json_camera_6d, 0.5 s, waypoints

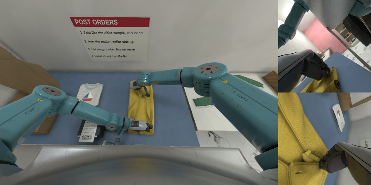R -5 -33 727, 28 14 95, -96 -1 29, 0, tips 15 39 124, 21 47 125, 7 50 125. L 59 226 562, 58 47 67, -81 31 49, 0, tips 14 -39 125, 22 -46 124, 5 -51 126. Base. Camera 619, 0 -56 -83
{"right": {"position": [-0.005, -0.033, 0.727], "rotation": [-0.049, 0.990, -0.132, -0.958, -0.009, 0.287], "gripper": 0.000, "thumb": [0.015, 0.039, 0.124], "index": [0.021, 0.047, 0.125], "middle": [0.007, 0.050, 0.125]}, "left": {"position": [0.059, 0.226, 0.562], "rotation": [-0.022, 0.828, -0.560, -0.812, 0.312, 0.493], "gripper": 0.000, "thumb": [0.014, -0.039, 0.125], "index": [0.022, -0.046, 0.124], "middle": [0.005, -0.051, 0.126]}, "base": [0.000, 0.000, 0.000]}

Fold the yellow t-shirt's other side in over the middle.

{"right": {"position": [-0.012, -0.033, 0.727], "rotation": [-0.049, 0.989, -0.136, -0.958, -0.008, 0.287], "gripper": 0.000, "thumb": [0.020, 0.075, 0.105], "index": [0.018, 0.025, 0.112], "middle": [0.005, 0.038, 0.118]}, "left": {"position": [0.057, 0.226, 0.562], "rotation": [-0.022, 0.829, -0.559, -0.815, 0.309, 0.491], "gripper": 0.000, "thumb": [0.020, -0.076, 0.105], "index": [0.017, -0.024, 0.112], "middle": [0.005, -0.037, 0.119]}, "base": [0.000, 0.000, 0.000]}
